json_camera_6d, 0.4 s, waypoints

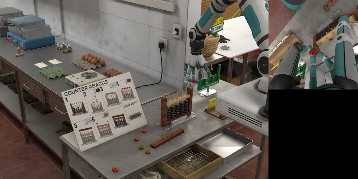R 323 -51 1943, 1 91 41, -57 -33 75, 22, tips 0 -18 146, 100 -33 140, 11 16 146, -12 16 146, -100 -33 140. Base. Camera 987, 0 -91 -41
{"arm": {"position": [0.323, -0.051, 1.943], "rotation": [-0.823, 0.237, -0.517, -0.569, -0.334, 0.752], "gripper": 0.022, "thumb": [0.000, -0.018, 0.146], "index": [0.100, -0.033, 0.140], "middle": [0.011, 0.016, 0.146], "ring": [-0.012, 0.016, 0.146], "little": [-0.100, -0.033, 0.140]}, "base": [0.000, 0.000, 0.000]}

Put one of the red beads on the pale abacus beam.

{"arm": {"position": [0.287, -0.051, 1.953], "rotation": [-0.779, 0.261, -0.570, -0.627, -0.313, 0.714], "gripper": 0.008, "thumb": [0.000, -0.011, 0.142], "index": [0.100, -0.033, 0.140], "middle": [0.007, 0.010, 0.143], "ring": [-0.008, 0.010, 0.143], "little": [-0.100, -0.033, 0.140]}, "base": [0.000, 0.000, 0.000]}
